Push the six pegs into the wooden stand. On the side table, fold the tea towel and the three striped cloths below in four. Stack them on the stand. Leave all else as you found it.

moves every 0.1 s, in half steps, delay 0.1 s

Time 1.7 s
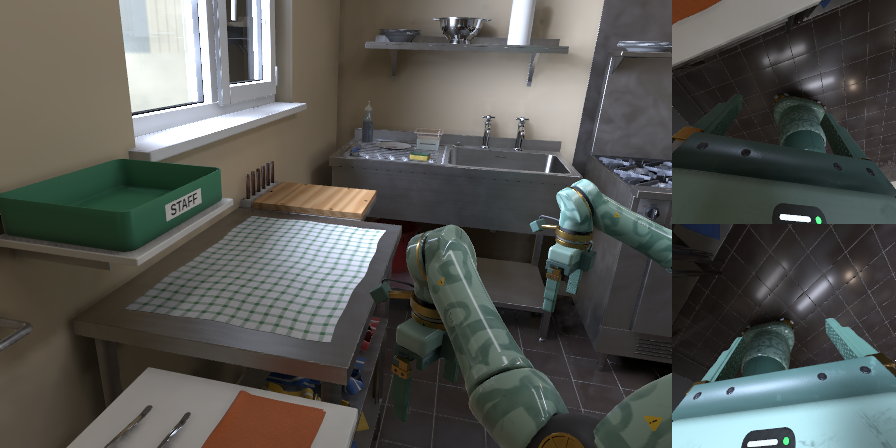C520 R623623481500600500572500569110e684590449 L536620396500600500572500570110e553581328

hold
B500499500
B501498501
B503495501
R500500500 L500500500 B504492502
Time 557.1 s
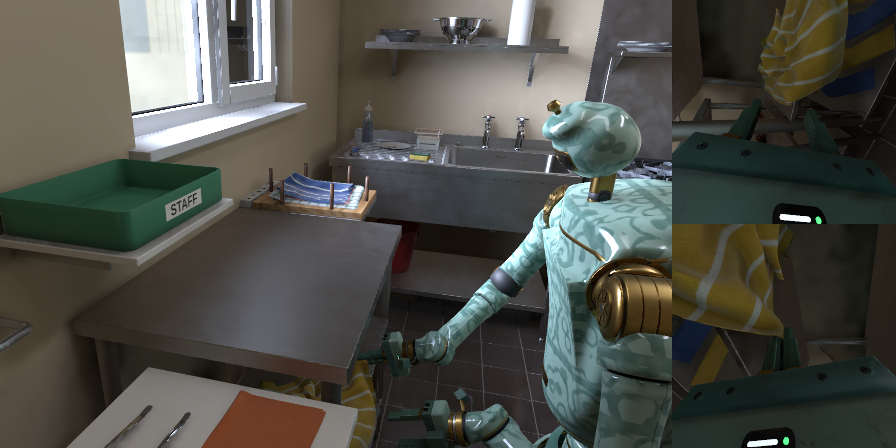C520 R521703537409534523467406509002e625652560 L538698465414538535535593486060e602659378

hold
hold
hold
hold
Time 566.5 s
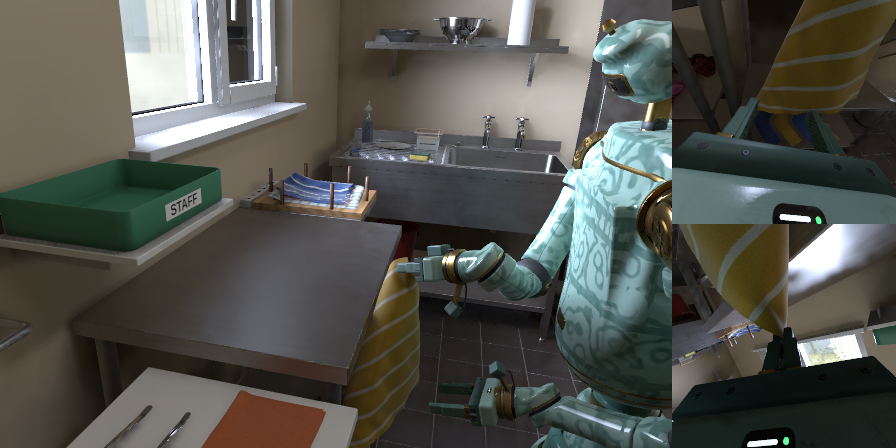C520 R538612495435533568425483436002e617623508 L559676467412527539543509590069e636629387

R500460500e503454500 L503460500e506460503
R500462500e504456501 L503460500e506460503
R500462500e504456501 L501462499e506460503
R500470500e506456503 L500472500e502460504
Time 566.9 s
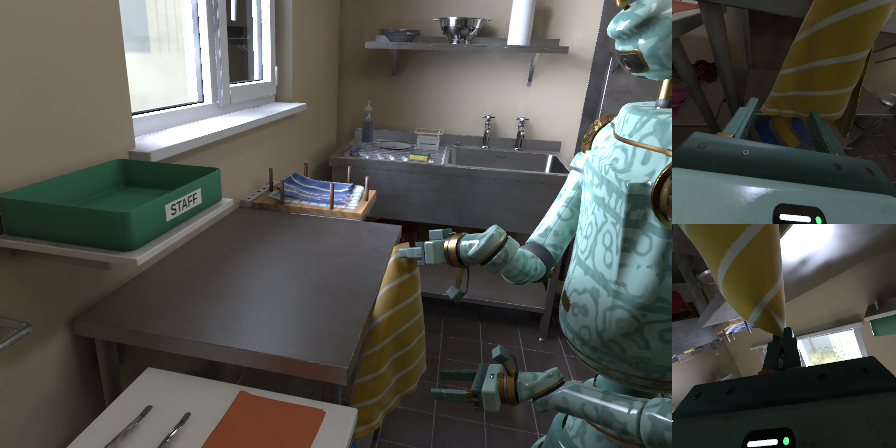C520 R538603495435533568425483436002e618613508 L559667467412527539543509590069e637620388

Re504470504 L500484500e499472504
L501496501
hold
L500498500
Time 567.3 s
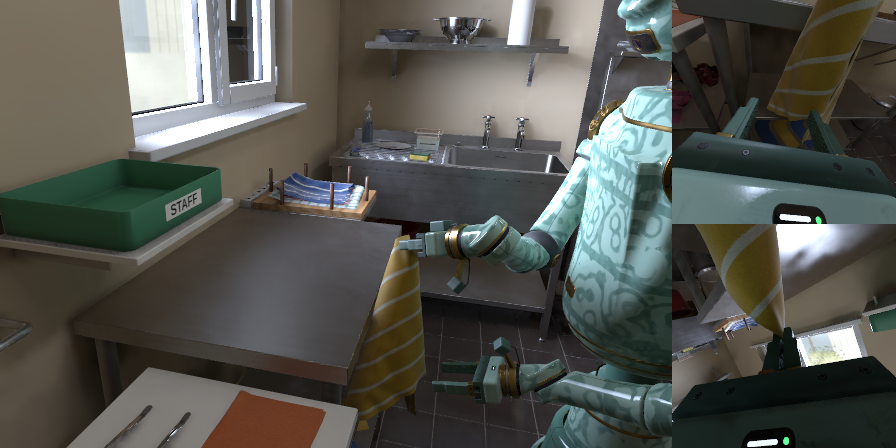C520 R538600495435533568425484436002e619606509 L559663467412527539543509590069e637614389

R500496500
hold
hold
B498497500
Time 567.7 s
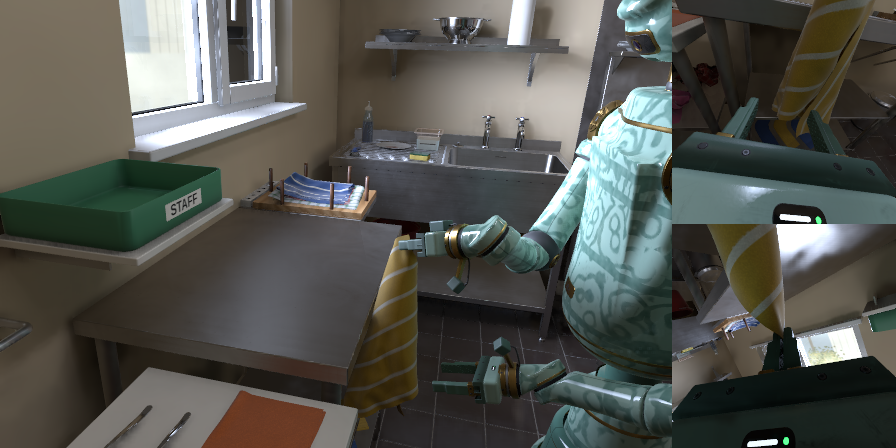C520 R538599495435533568425483436002e619606509 L559663467412527539543509590069e638615389

B496491500
B493484500
B489478499
B486472499
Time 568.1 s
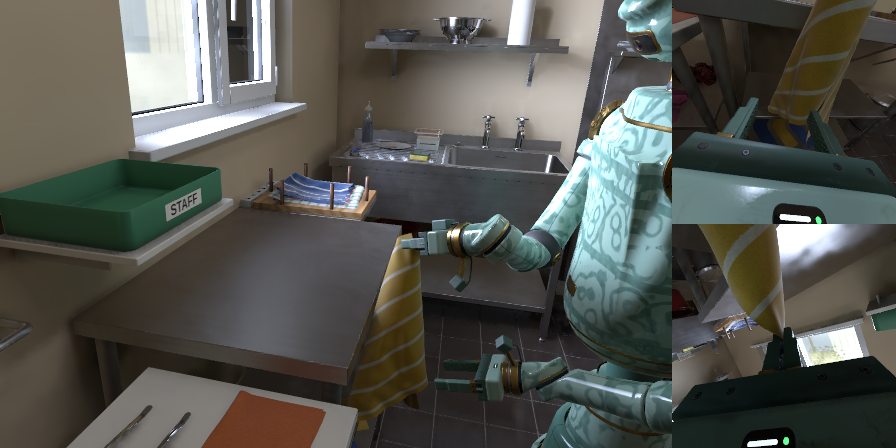C520 R541599498435533568425484436002e621606512 L562663470412527540543508590069e640615392

B483467499
B481463499
B480459499
B480457499
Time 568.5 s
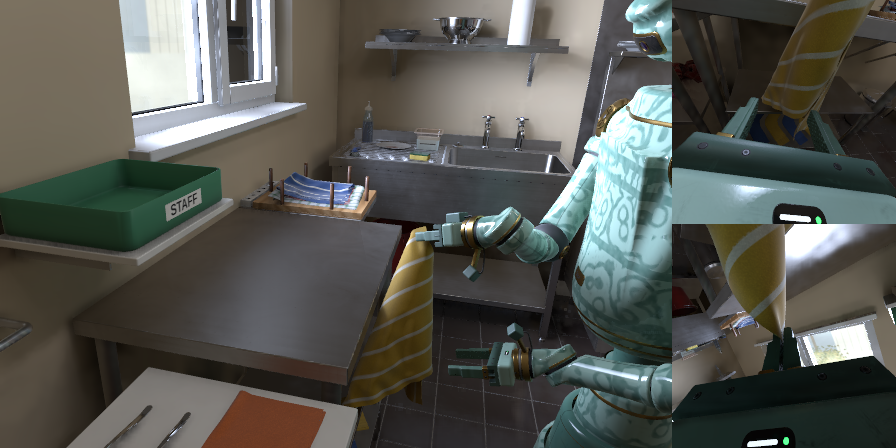C520 R551599511435533568425484436002e632606524 L572663482412527540543508590069e650615404

B479456499
B479457499
B479458499
B480460500
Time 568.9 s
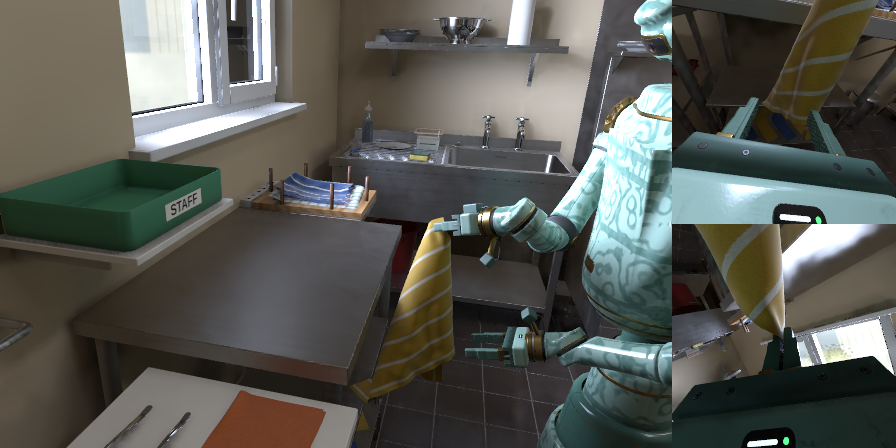C520 R565599527435533569424483437002e645606540 L585663499412527540544509590069e663615420

B482463500
B484468499
B487474499
B490480500
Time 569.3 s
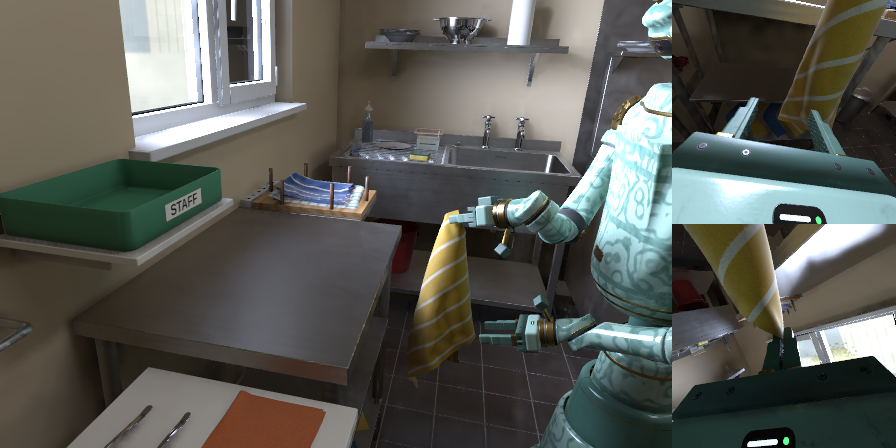C520 R576599541435533569424483437002e657606554 L597663513412527540544509590069e675615434

B493486500
hold
hold
hold
